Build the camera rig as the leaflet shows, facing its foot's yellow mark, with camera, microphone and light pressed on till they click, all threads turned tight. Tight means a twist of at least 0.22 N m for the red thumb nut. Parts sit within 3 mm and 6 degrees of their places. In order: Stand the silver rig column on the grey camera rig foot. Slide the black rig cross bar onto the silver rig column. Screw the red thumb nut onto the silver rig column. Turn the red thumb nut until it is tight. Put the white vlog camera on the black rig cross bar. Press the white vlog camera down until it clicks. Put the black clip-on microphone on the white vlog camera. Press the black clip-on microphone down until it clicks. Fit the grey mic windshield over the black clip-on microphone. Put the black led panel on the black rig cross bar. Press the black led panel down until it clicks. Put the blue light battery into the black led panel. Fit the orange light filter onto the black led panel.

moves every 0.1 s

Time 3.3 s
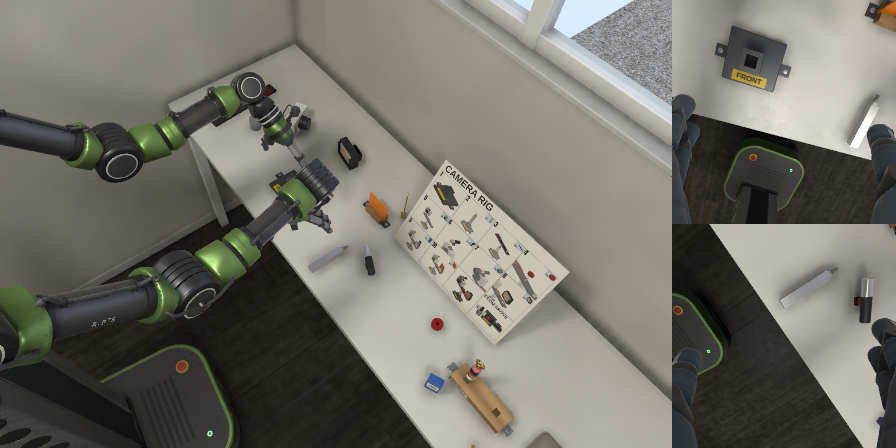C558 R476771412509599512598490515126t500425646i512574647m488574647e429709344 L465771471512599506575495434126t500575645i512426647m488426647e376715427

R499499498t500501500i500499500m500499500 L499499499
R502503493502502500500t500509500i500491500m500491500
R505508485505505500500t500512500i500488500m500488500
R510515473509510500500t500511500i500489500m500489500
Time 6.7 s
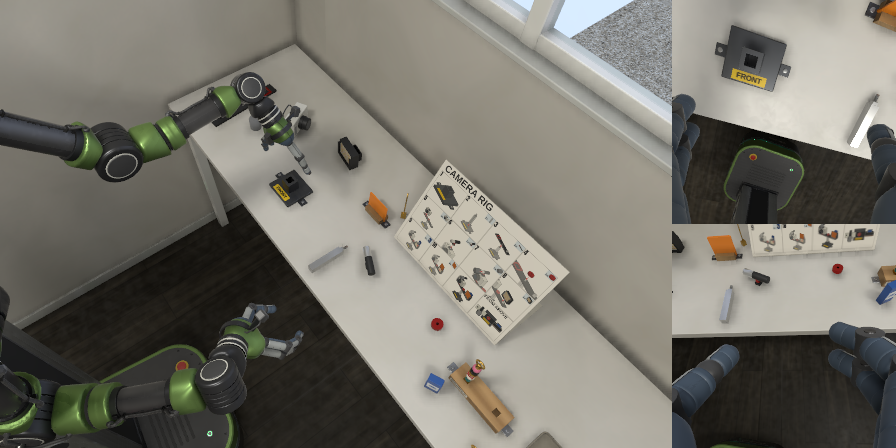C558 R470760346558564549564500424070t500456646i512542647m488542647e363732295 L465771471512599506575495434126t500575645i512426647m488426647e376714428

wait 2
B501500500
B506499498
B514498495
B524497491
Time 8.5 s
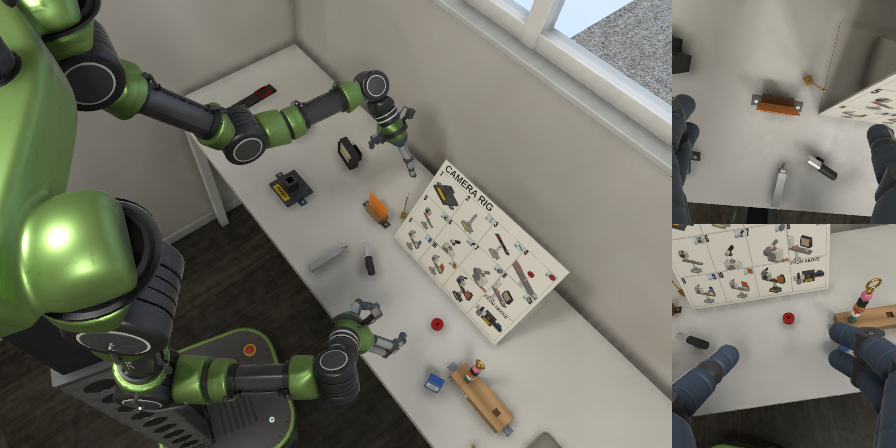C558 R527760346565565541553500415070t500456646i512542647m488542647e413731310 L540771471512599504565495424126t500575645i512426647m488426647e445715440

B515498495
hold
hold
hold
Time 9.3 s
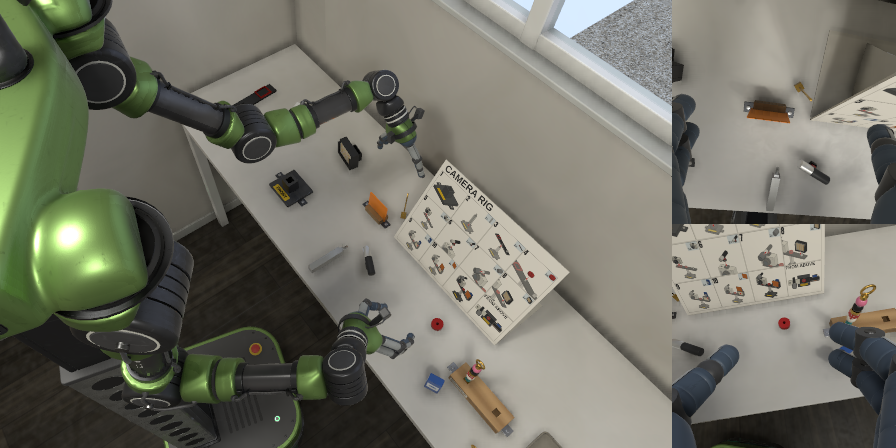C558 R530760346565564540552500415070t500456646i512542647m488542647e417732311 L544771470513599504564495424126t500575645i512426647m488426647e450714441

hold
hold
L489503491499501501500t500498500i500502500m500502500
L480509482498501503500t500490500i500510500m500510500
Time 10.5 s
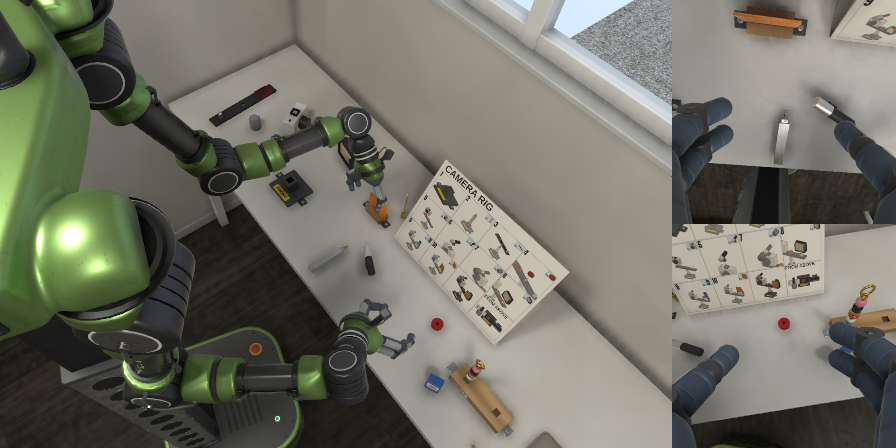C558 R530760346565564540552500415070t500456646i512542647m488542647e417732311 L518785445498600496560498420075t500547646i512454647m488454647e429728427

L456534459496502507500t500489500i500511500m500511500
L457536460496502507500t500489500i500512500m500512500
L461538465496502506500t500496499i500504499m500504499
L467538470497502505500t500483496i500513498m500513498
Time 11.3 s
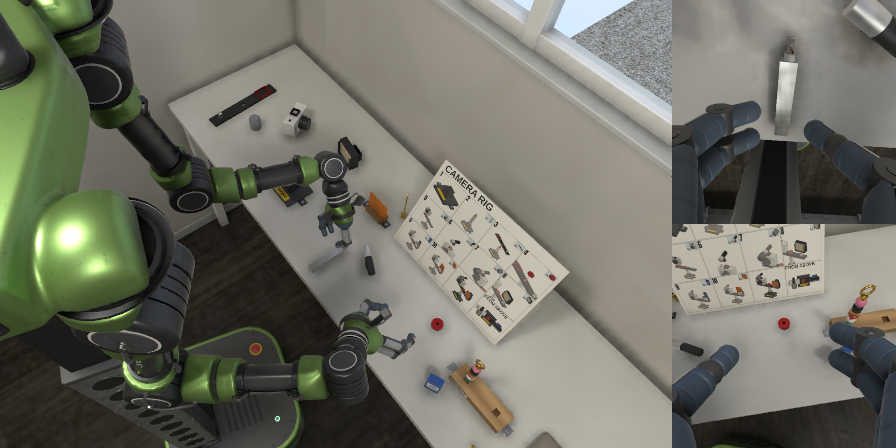C558 R530760346565564540552500415070t500456646i512542647m488542647e417732311 L497806426486599491557500418032t500524644i512475645m488475645e415733419

hold
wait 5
L499499500
hold
hold
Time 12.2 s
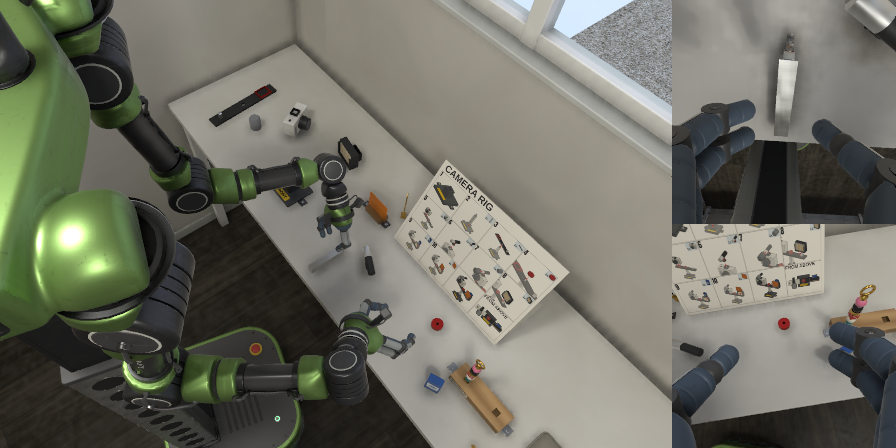C558 R530760346565564540552500415070t500456646i512542647m488542647e417732311 L497807426486599491557500418043t500531646i512470647m488470647e414733419

L498507499
L497515499499500500500
L497525498
L497530498
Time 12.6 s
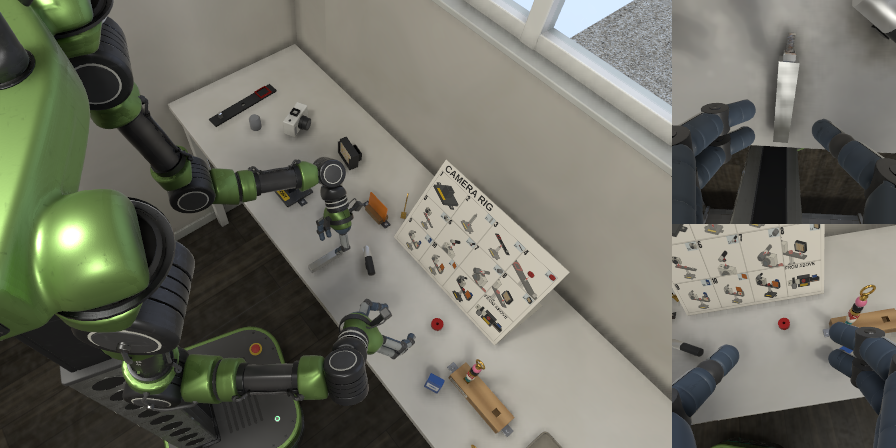C558 R530760346565564540552500415070t500456646i512542647m488542647e417732311 L496812426486598490557500418043t500531646i512470647m488470647e415733419

L496534498
L495534497
L495531497
L496525497t500495500i500504500m500504500
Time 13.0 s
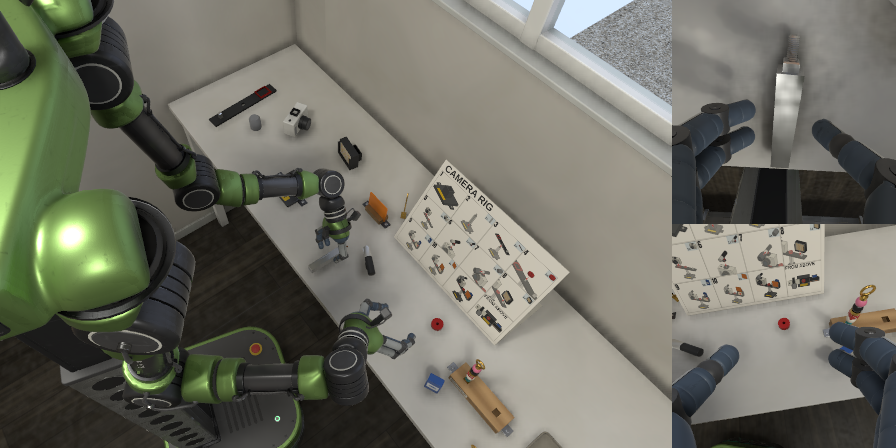C558 R530760346565564540552500415070t500456646i512542647m488542647e417732311 L495822425486598490557500418043t500531646i512470647m488470647e418732420

L497519498i500505500m500505500
L497514499t500495500i500505500m500505500
L498508499t500496499
Lt500490497i500507498m500507498
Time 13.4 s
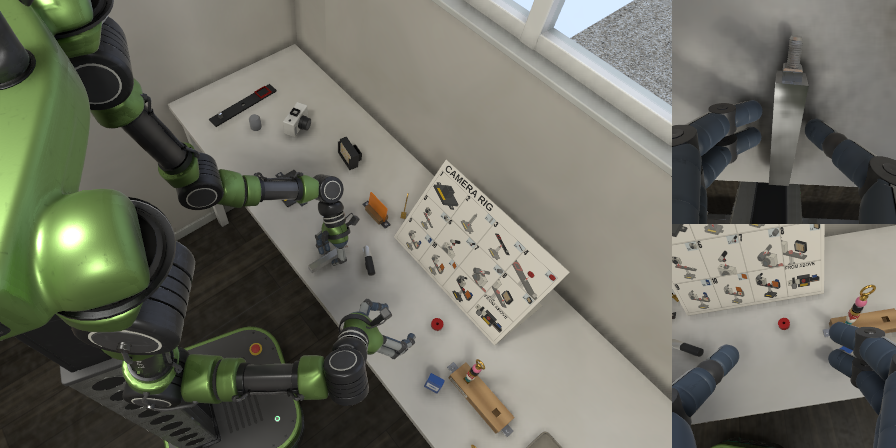C558 R530760346565564540552500415070t500456646i512542647m488542647e417732311 L494827424486598490557500418032t500524645i512475647m488475647e420731420

Lt500500499i500501500m500501500
Lt500498501i500503501m500503501
Lt500493502i500510501m500510501
Lt500494499i500504499m500504499
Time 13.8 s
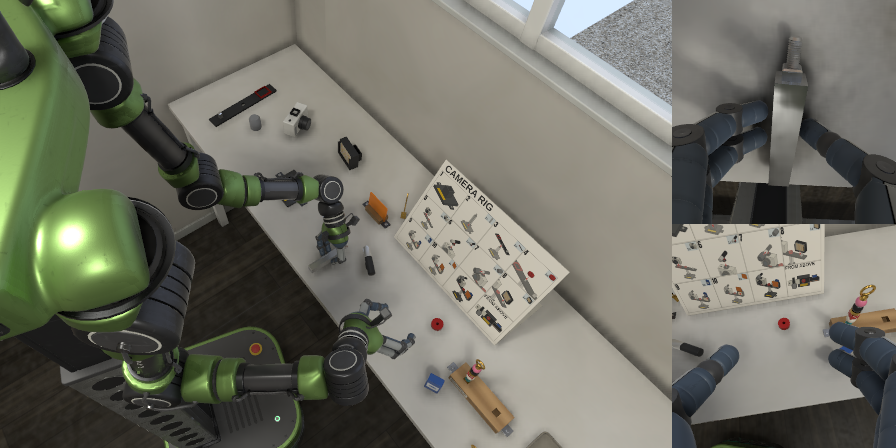C558 R530760346565564540552500415070t500456646i512542647m488542647e417732311 L494827424486598490557500418019t500518646i512482647m488482647e420731420

L499500500t500482493i500514495m500514495
Lt500474486i500520491m500520491
Lt500473485i500523490m500523490
Lt500475486i500523490
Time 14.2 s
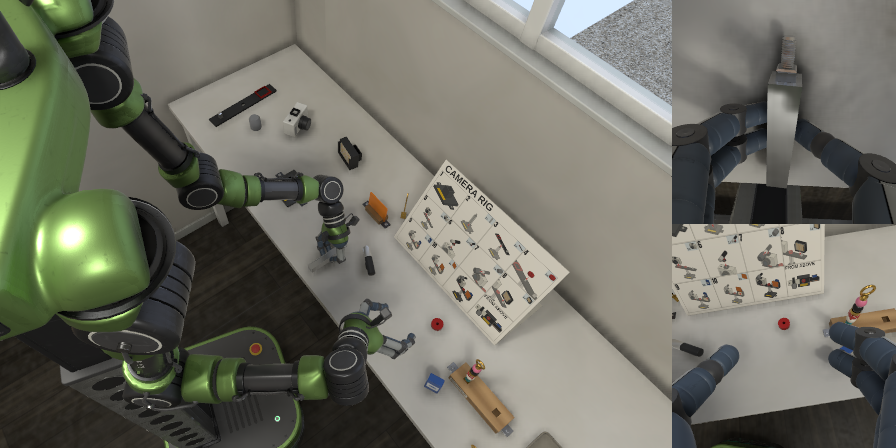C558 R530760346565564540552500415070t500456646i512542647m488542647e417732311 L494827424486598490557500418013t500514643i512483646m488483646e420731421

Lm500523490
Lt500476487
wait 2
L499492500
L500482501
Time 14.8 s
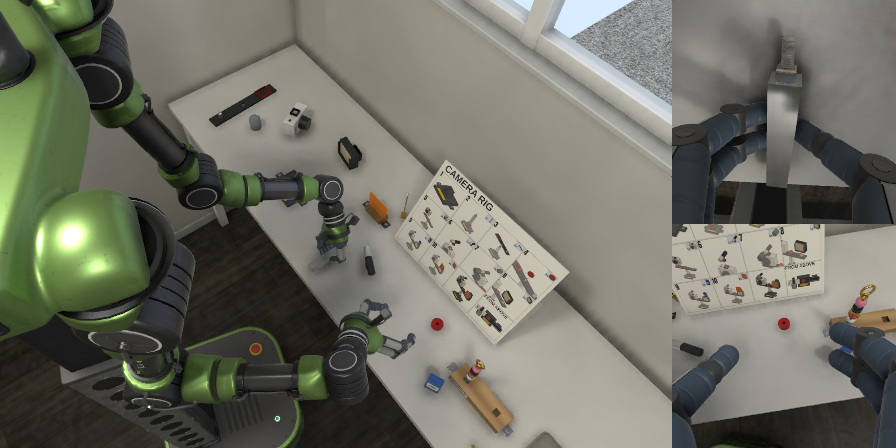C558 R530760346565564540552500415070t500456646i512542647m488542647e417732311 L494826425486598490557500418013t500514643i512483646m488483646e420731420

L506469509503500496500
L512460520506500493500
L516457532509500487500
L515458541512500484500
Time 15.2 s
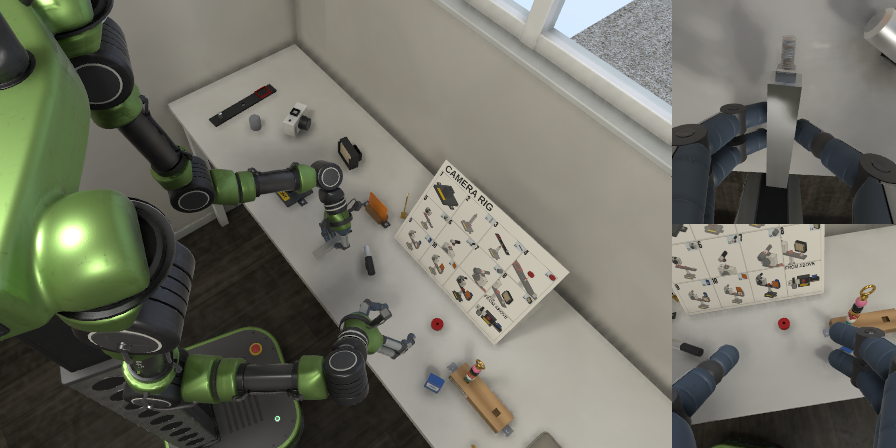C558 R530760346565564540552500415070t500456646i512542647m488542647e417732311 L498814431495600496557500418013t500514643i512483646m488483646e415732419

L511463544514500481500
L506468545515500480500
L500472543515499480500
L495475542515499480500
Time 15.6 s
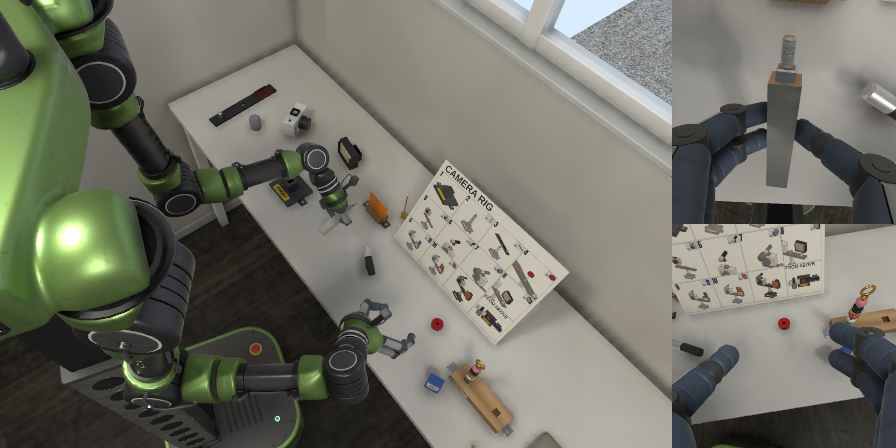C558 R530760346565564540552500415070t500456646i512542647m488542647e417732311 L501804446517598512558500418013t500514643i512483646m488483646e407734417

L491478540515500480500
L488480539515500480500
L485482538515500480500
L483484537515499480500
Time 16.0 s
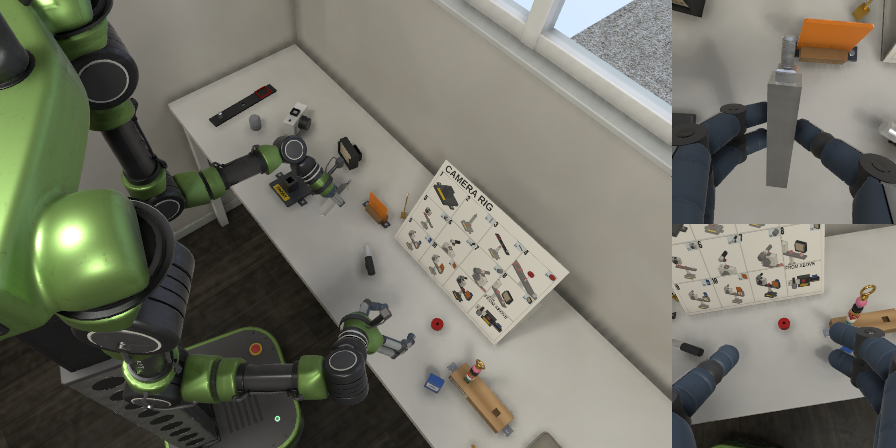C558 R530760346565564540552500415070t500456646i512542647m488542647e417732311 L498798459538589527558500418013t500514643i512483646m488483646e397734412

L480486536515499480500
L477489535515499480500t500477488i500524489m500524489
L474490533515500480500
L472493532515500480500
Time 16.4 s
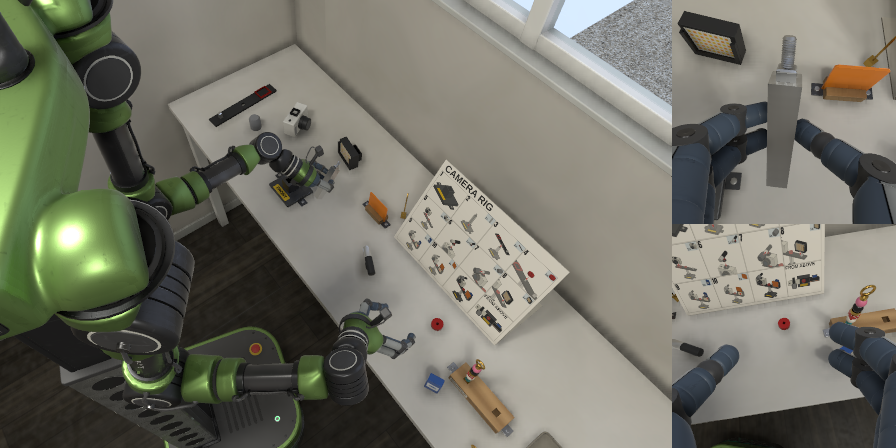C558 R530760346565564540552500415070t500456646i512542647m488542647e417732311 L492794471556573540558500418013t500514643i512483646m488483646e390733406

L469495530515499479500
L467497529515499479500
L464500526515499480500
L461502525516500480500
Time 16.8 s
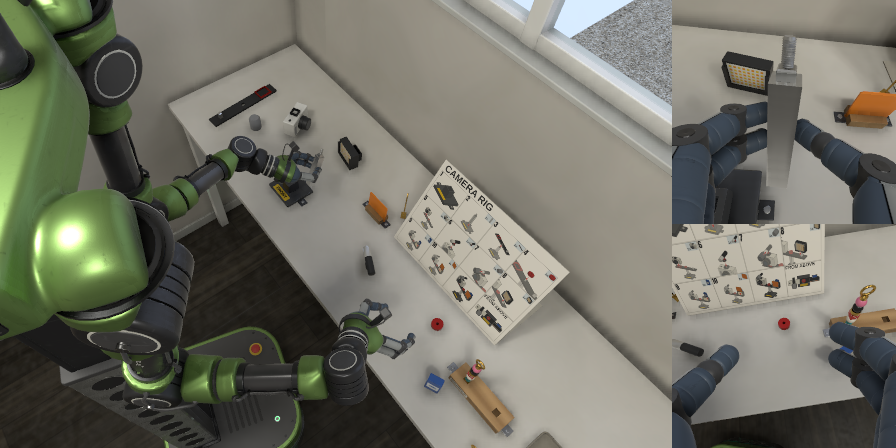C558 R530760346565564540552500415070t500456646i512542647m488542647e417732311 L482793480570551550558499419013t500514643i512483646m488483646e389733400

L456507521516500480500
L453510518515499480500
L456511512513499483500
L462511508511499486500
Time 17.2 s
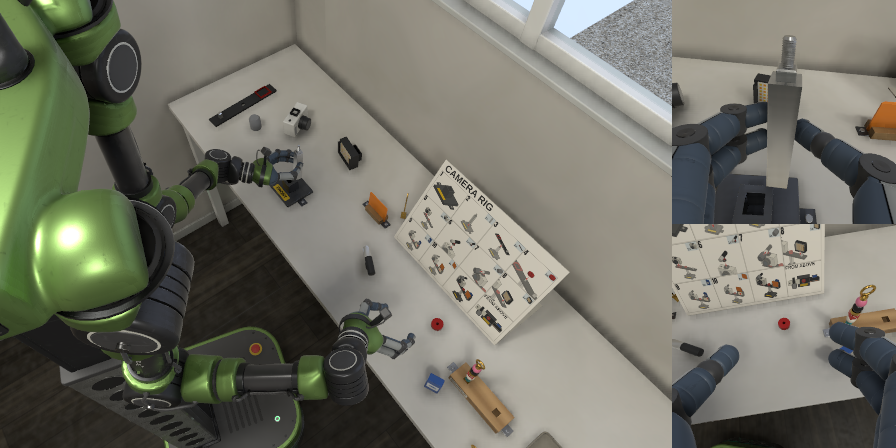C558 R530760346565564540552500415070t500456646i512542647m488542647e417732311 L468796486578527556558499419013t500514643i512483646m488483646e394733399

L470510503508499490500
L477508500505499493500
L486505499
L493502499
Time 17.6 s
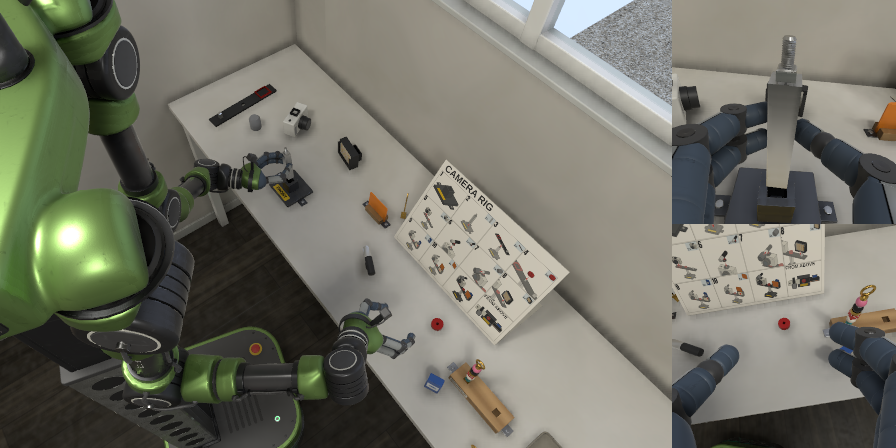C558 R530760346565564540552500415070t500456646i512542647m488542647e417732311 L461798487580518558559499419013t500514643i512483646m488483646e397733402

L497501499501500500500
hold
hold
L500499500
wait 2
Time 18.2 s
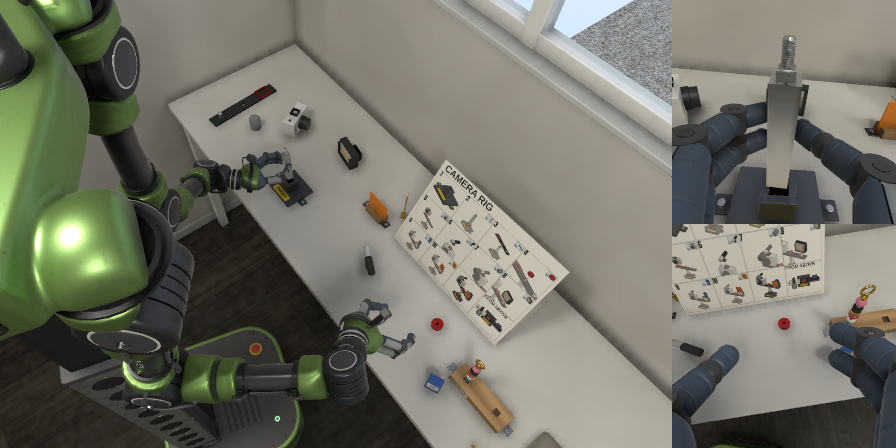C558 R530760346565564540552500415070t500456646i512542647m488542647e417732311 L461798487580517558559500419013t500514643i512483646m488483646e397733403

L501500498500496501500
L503502497500493502500
L503505497500493503500t500477489
L502508498500495502500
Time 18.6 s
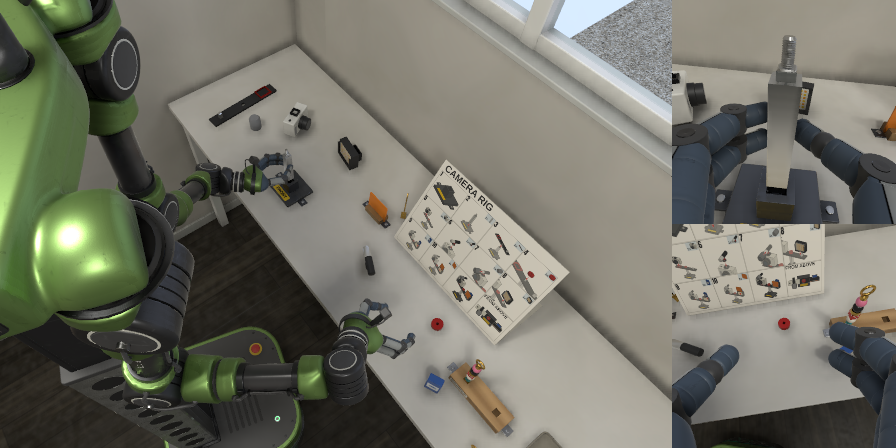C558 R530760346565564540552500415070t500456646i512542647m488542647e417732311 L462799486576519563564501423013t500514643i512483646m488484646e396733400

L501510499
L500511499
L500512500
L499513500
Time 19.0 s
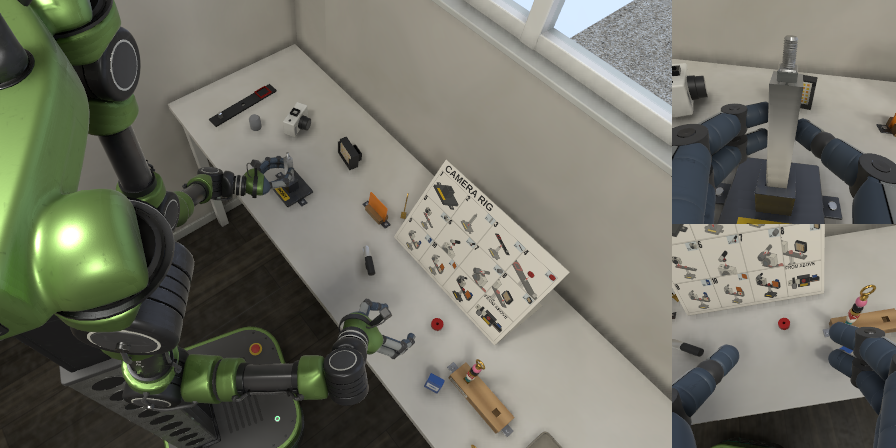C558 R530760346565564540552500415070t500456646i512542647m488542647e417732311 L462803486575519564565502424013t500514644i512484646m488484646e396733401

L499515500
L499516499
L499515499
L499514499
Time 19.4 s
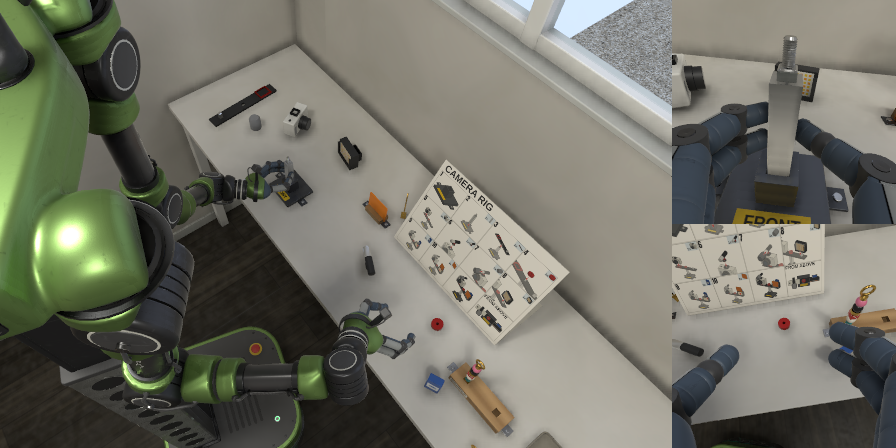C558 R530760346565564540552500415070t500456646i512542647m488542647e417732311 L462808486575519564565502424013t500514644i512484646m488484646e397734406

L499514499
L500512500
L500508500
hold
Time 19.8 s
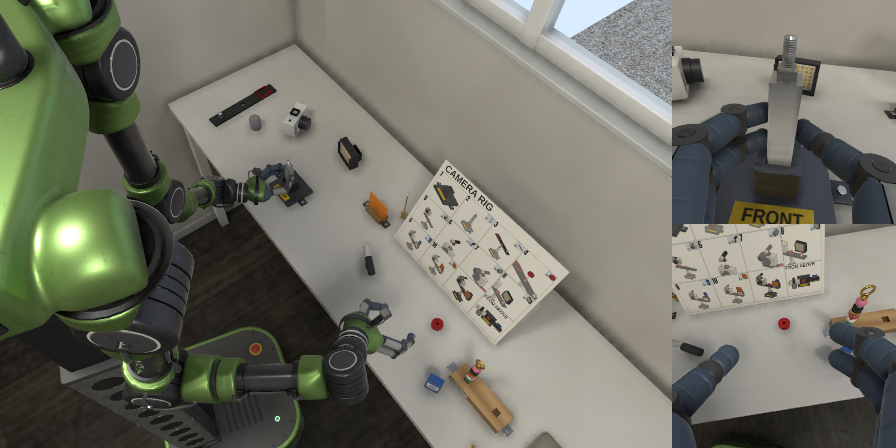C558 R530760346565564540552500415070t500456646i512542647m488542647e417732311 L462811486575519564565502424013t500514644i512484646m488484646e398734410

hold
R500500500
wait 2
Lt500488495i500513495m500513495
Lt500499500i500501500m500501500
Lt500501500i500499500m500499500
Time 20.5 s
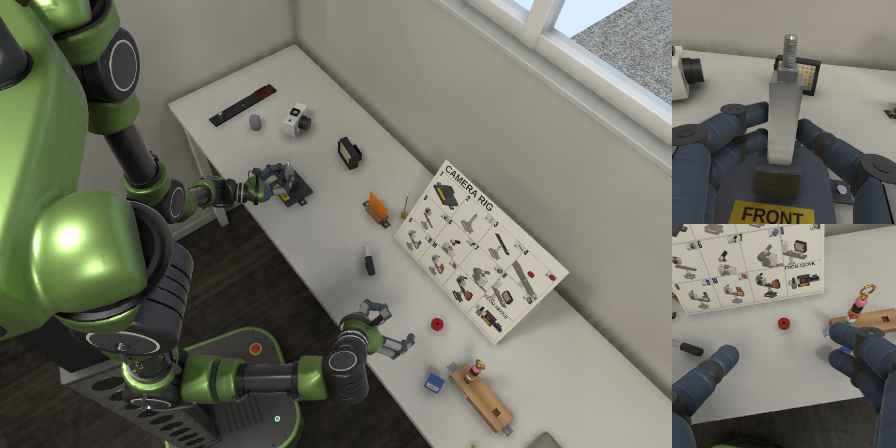C558 R530760346565564540552500415070t500456646i512542647m488542647e417732311 L462811486575519564565502424016t500516644i512483646m488483646e398734410

Lt500502500i500497500m500497500
L500502500t500503500i500497500m500497500
Lt500507500i500493500m500493500
Lt500509501
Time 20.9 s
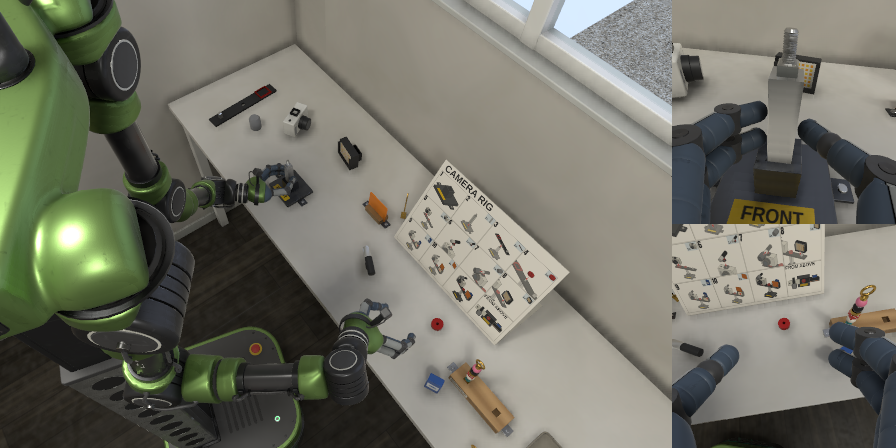C558 R530760346565565540552500415070t500456646i512542647m488542647e417732311 L462812486575520564565502424026t500521644i512478646m488478646e398734411

hold
Lt500504501
hold
hold
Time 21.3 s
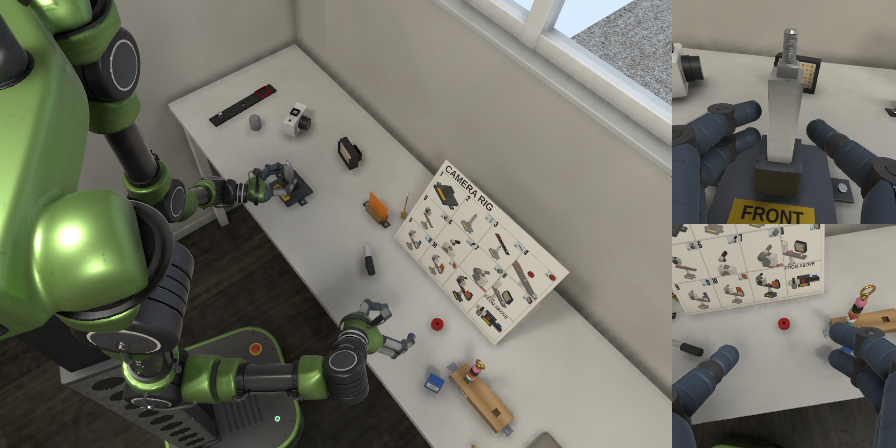C558 R530760346565564540552500415070t500456646i512542647m488542647e417732311 L462812486575519564565502424035t500526645i512475646m488475646e398734411

hold
Lt500501500
hold
hold
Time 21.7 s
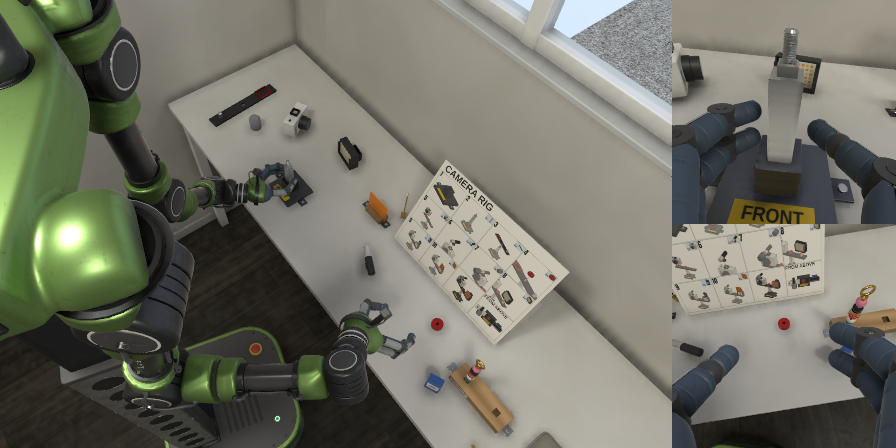C558 R530760346565564540552500415070t500456646i512542647m488542647e417732311 L462812486575520564565502424035t500527645i512475646m488475646e398734411

hold
hold
hold
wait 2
L494495495
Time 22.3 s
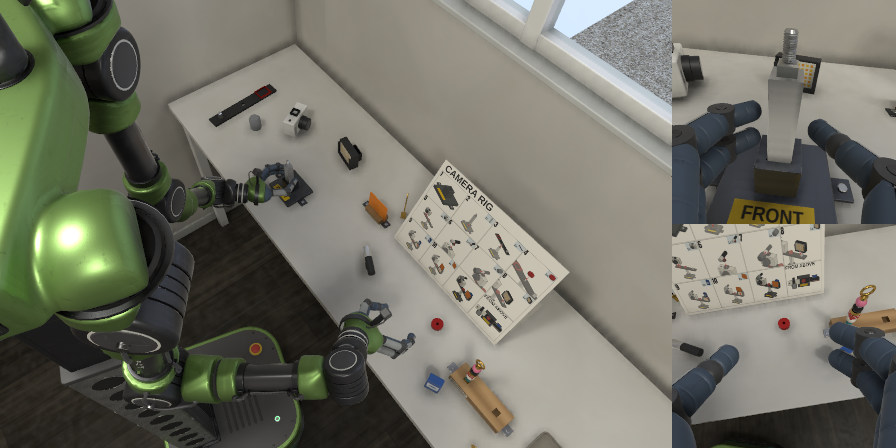C558 R530760346565564540552500415070t500456646i512542647m488542647e417732311 L462812486575520564565502424036t500527645i512475646m488475646e398734411

L488491489
L477483480
L471477475501500499500
L475471478
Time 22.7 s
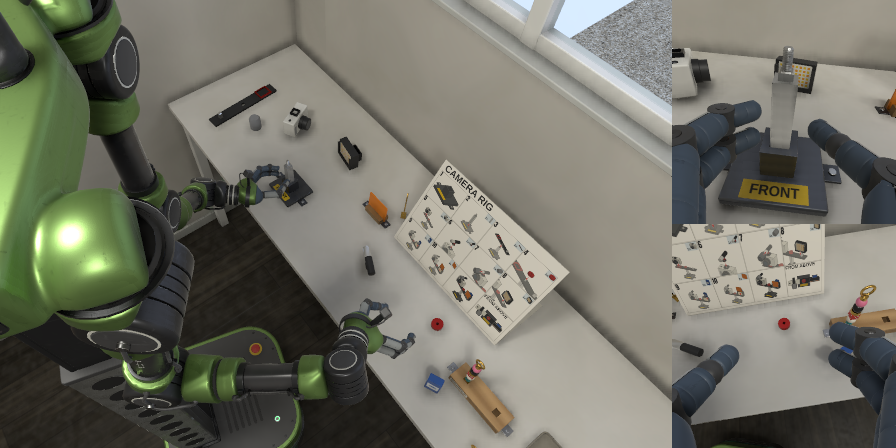C558 R530760346565564540552500415070t500456646i512542647m488542647e417732311 L455807481575519563564502424036t500527645i512475646m488475646e397733401

L484470486
L493477494
hold
hold
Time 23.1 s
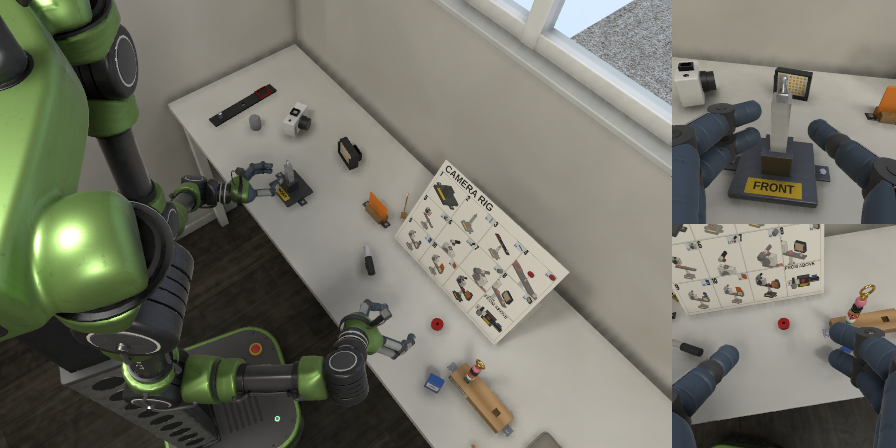C558 R530760346565564540552500415070t500456646i512542647m488542647e417732311 L452800478575519564564502424036t500527645i512475646m488475646e398732392

hold
hold
hold
Lt500502501i500497501m500497501
Lt500514504i500486504m500486504
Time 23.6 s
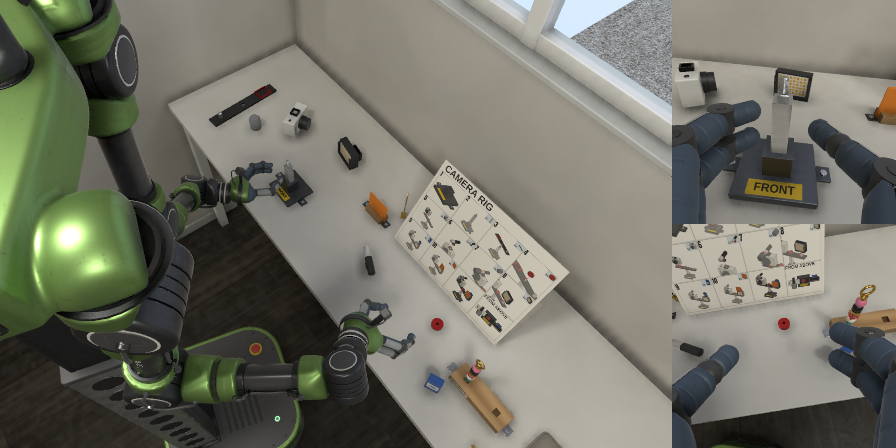C558 R530760346565564540552500415070t500456646i512542647m488542647e417732311 L452800478575519564564502424038t500529646i512473647m488473647e398732392

Lt500528504i500473504m500473504
Lt500537500i500461500m500460500
Lt500533497i500465497m500464497
Lt500522496i500477496m500477496
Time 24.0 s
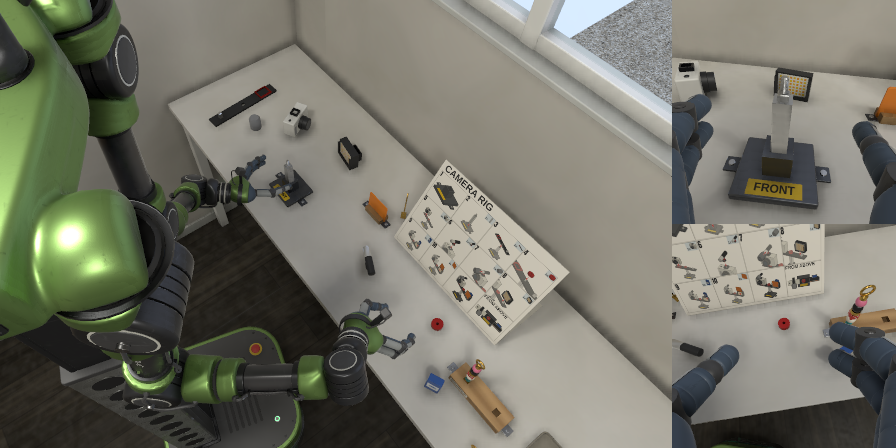C558 R530760346565564540552500415070t500456646i512542647m488542647e417732311 L452800478575519564565502424119t500568647i512432649m488431649e398732392

hold
hold
hold
L509496507497500503500t500492500i500508500m500508500
L519493515494500507500t500488500i500511500m500512500
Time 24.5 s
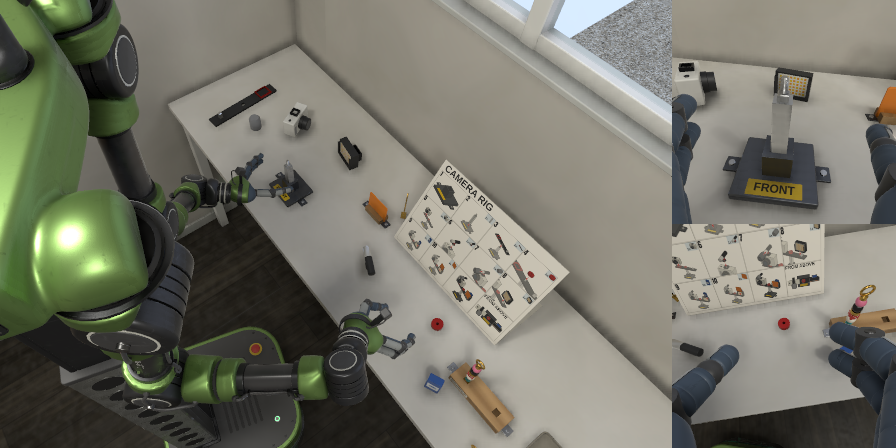C558 R530760346565564540552500415070t500456646i512542647m488542647e417732311 L453800479575519564565502424126t500573646i512428647m488428647e398732392

L528489522490500512500t500489499i500511499m500511499
L531487524487500515500t500490499i500510499m500510499
L529486522485499517500t500489500i500511500m500511500
L526485519484499518500t500488500i500512500m500512500
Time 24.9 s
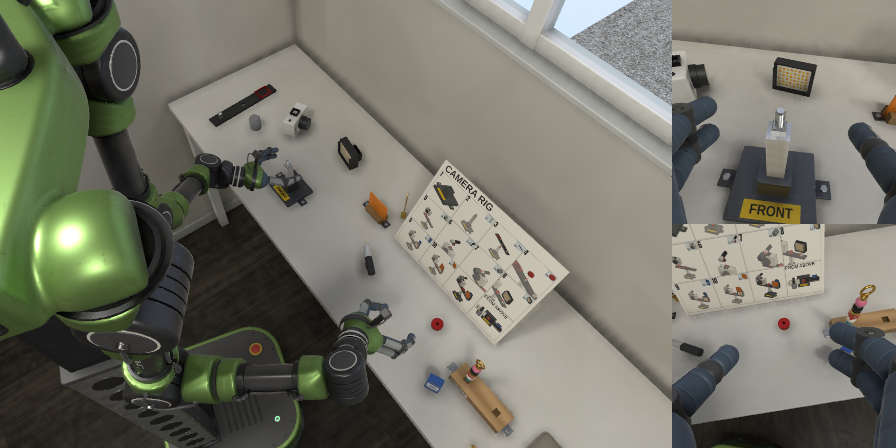C558 R530760346565564540552500415070t500456646i512542647m488542647e417732311 L462797486570538560564502423097t500558645i512443647m488444647e394732393

L522485515484499518500t500488500i500512500m500512500
L518485511484500518500t500488496i500512496m500511496
L514486508484500518500t500488491i500512491m500512491
L510487505484499518500t500491492i500508494m500508494
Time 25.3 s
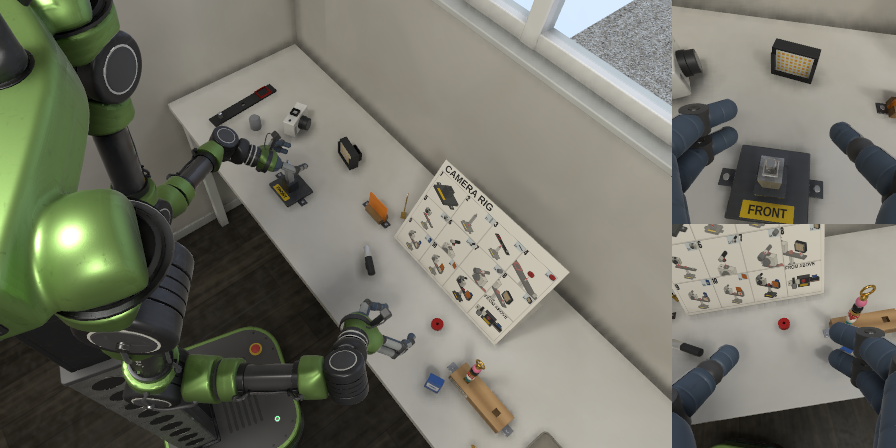C558 R530760346565564540552500415070t500456646i512542647m488542647e417732311 L468793490560561551564501423066t500542642i512460643m488459643e392733398

L507488503484499518500t500491499i500506500m500506500
L505488501484499518500t500498496i500502496m500502496
L502488498483500518500t500495498i500504498m500504498
L500488496483500518500t500486494i500511496m500511496
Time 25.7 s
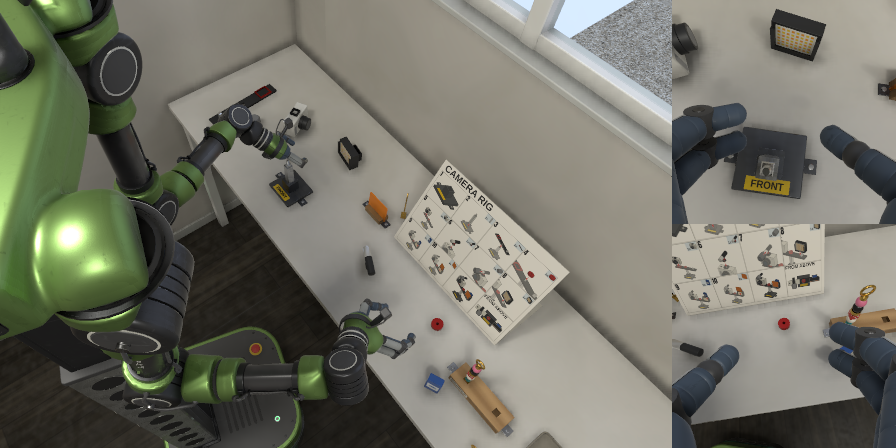C558 R530760346565564540552500415070t500456646i512542647m488542647e417732311 L470790490545580539565501424052t500535636i512466638m488465638e395734406

L497488494483500519500t500500499i500499500m500499500
L494489491484499519500t500495497i500504498m500504498
L490489488484499519500t500508498i500495496m500495496
L487489485484499518500t500500499i500500499m500500499
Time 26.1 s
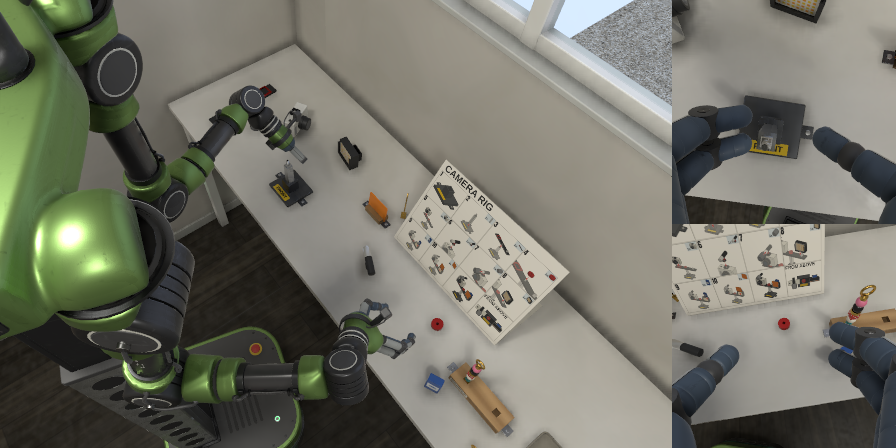C558 R530760346565564540552500415070t500456646i512542647m488542647e417732311 L469787487527593524565501424043t500530633i512469636m488469636e398734413

L481489480484500518500t500506500i500496498m500496498
L477490476484500518500
L474491474486500516500
L474493475488500513500
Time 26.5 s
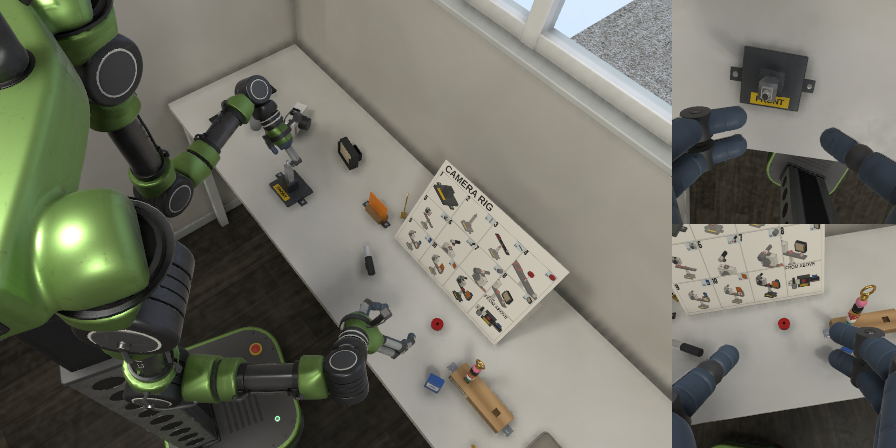C558 R530760346565564540552500415070t500456646i512542647m488542647e417732311 L462784480508599507565500424052t500535633i512466634m488466634e401734417

L480495482492500509500
hold
hold
hold
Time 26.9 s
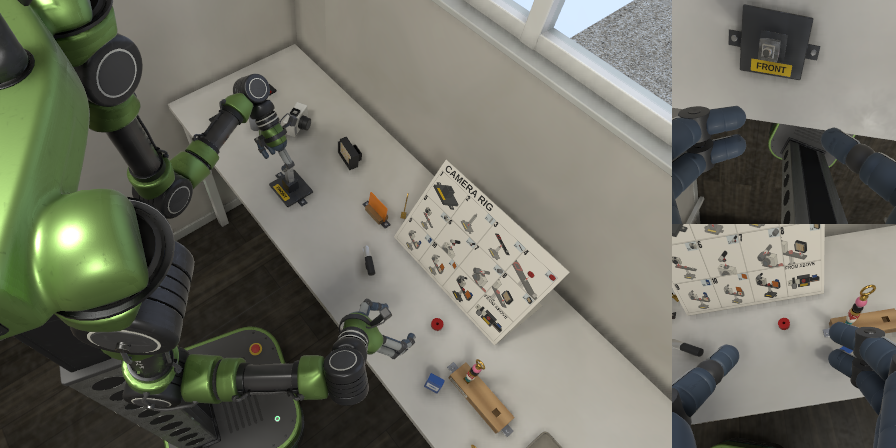C558 R530760346565564540552500415070t500456646i512542647m488542647e417732311 L457783476500600500565500424053t500535633i512466634m488465634e400734416

L500500499
hold
B500502500
B499508500
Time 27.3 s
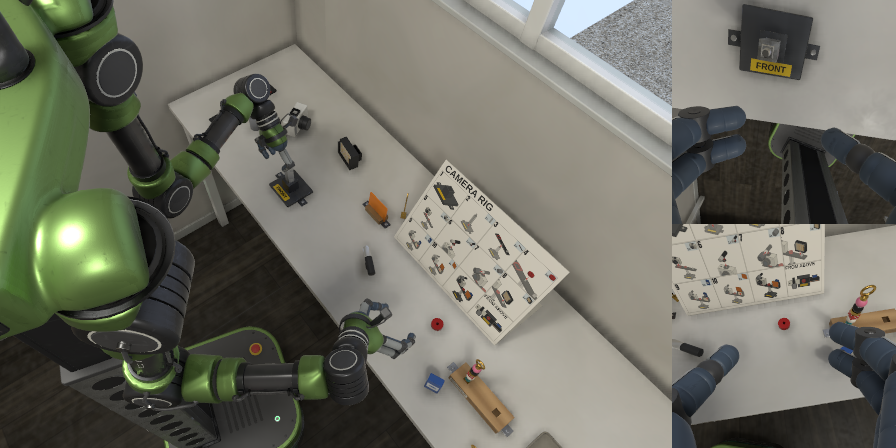C558 R530760346565564540552500415070t500456646i512542647m488542647e417732311 L457783476500600500565500424053t500535633i512466634m488465634e400734416

B497517500
B495526500
B494535500
B493543499
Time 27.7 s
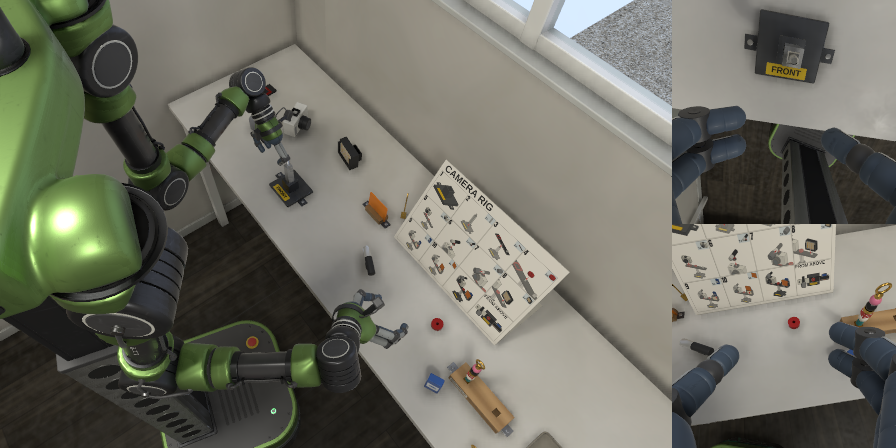C558 R525760354565564540552501415070t500456646i512542647m488542647e412732319 L452783483500600501565501424053t500535633i512466634m488465634e395734424

B492550499
B491556499
B490560500
B489564500
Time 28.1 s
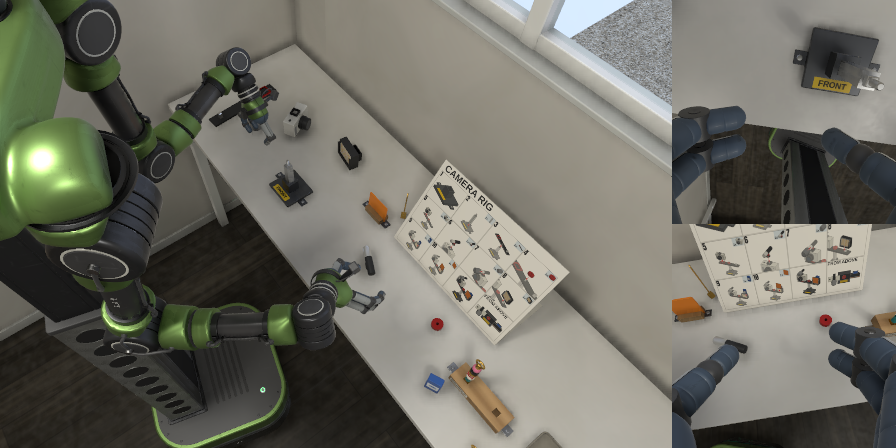C558 R514760373565564540552500415070t500456646i512542647m488542647e401732339 L441783503500600500565500424053t500535633i512466634m488465634e384734444

B489567500
B489569499
B489569499
B489568499
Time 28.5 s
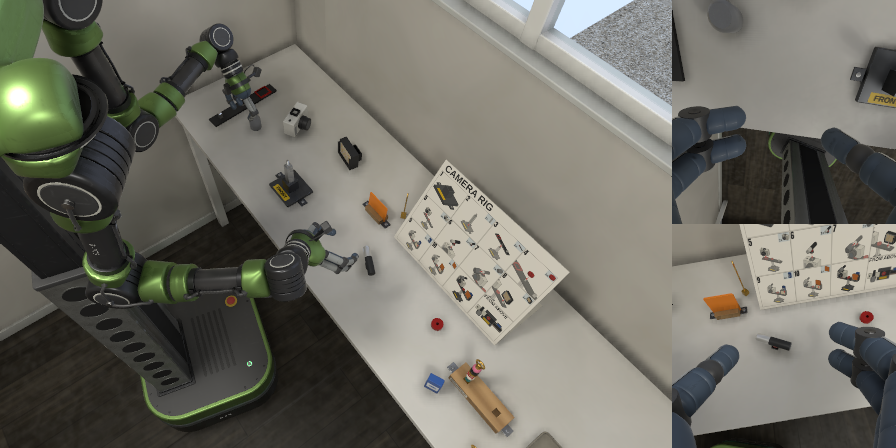C558 R499760397565564540552500415070t500456646i512542647m488542647e386732363 L427783527500600500565500424053t500535633i512466634m488465634e370734468

B489566500
B490562500
B490557500
B491552499
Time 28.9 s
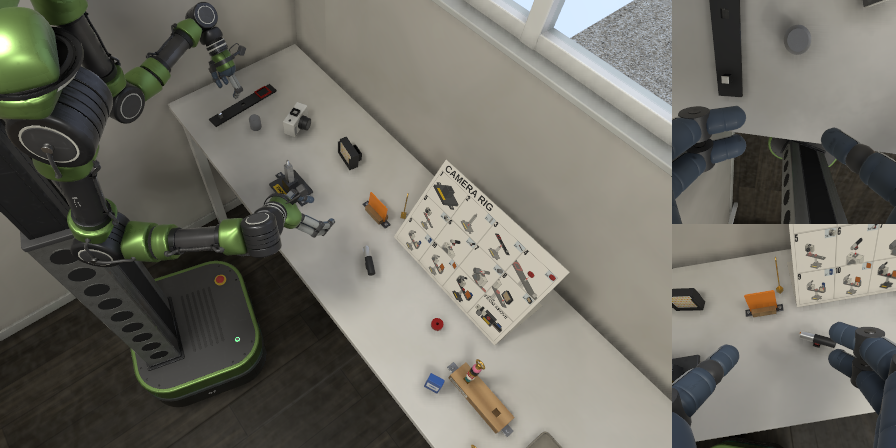C558 R486760421565564539552500414070t500456646i512542647m488542647e373732385 L414783550500600500565500424053t500535633i512466634m488465634e357734490

B492545499
B494537500
B496529500
B497521500
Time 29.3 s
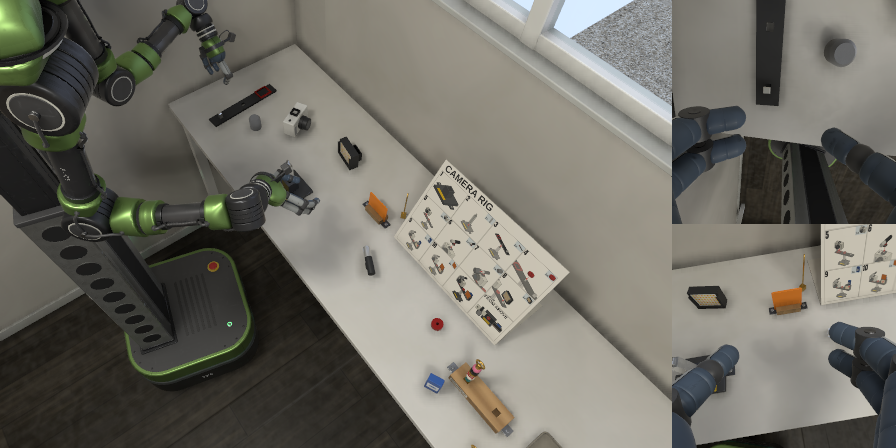C558 R478760434566564539552500414070t500456646i512542647m488542647e365732400 L405783564500600500565500424053t500535633i512466634m488465634e349734504

B498511500
hold
hold
hold
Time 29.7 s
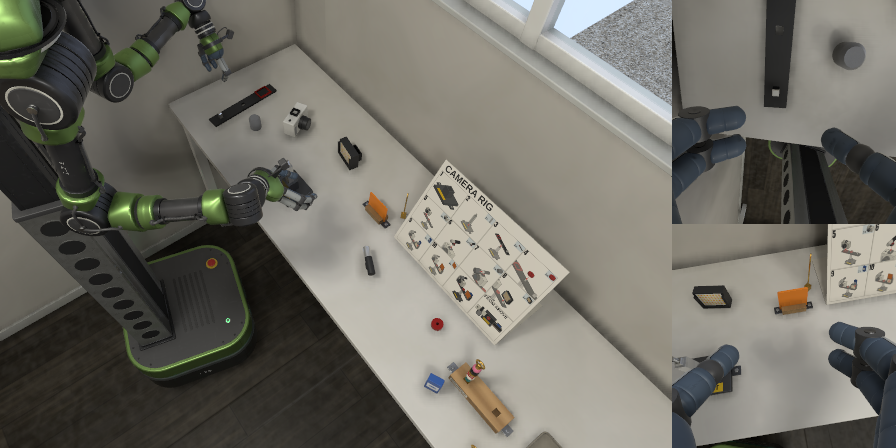C558 R477760436565564540552500414070t500456646i512542647m488542647e364732402 L404783566500600500565500424053t500535633i512466634m488465634e347734507

hold
hold
hold
L503507506
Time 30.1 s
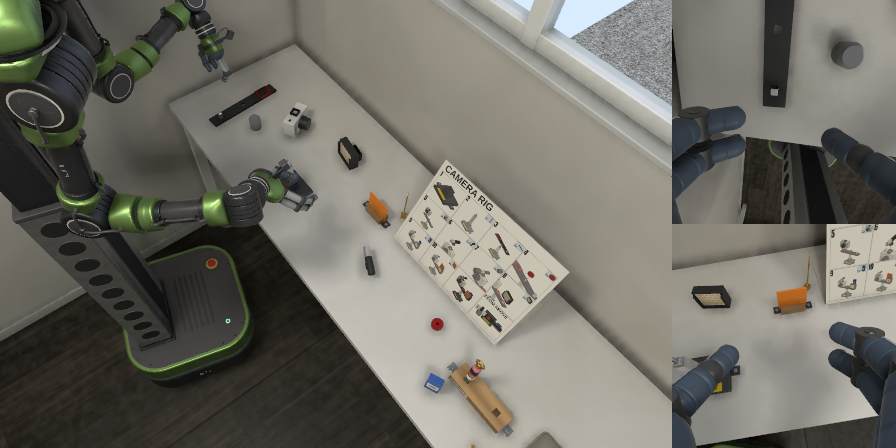C558 R477760436565564540552500414070t500456646i512542647m488542647e363732402 L404783566500600500565500424053t500535633i512466634m488465634e347734507

L508515512
L515526519
L519533525
L521539528
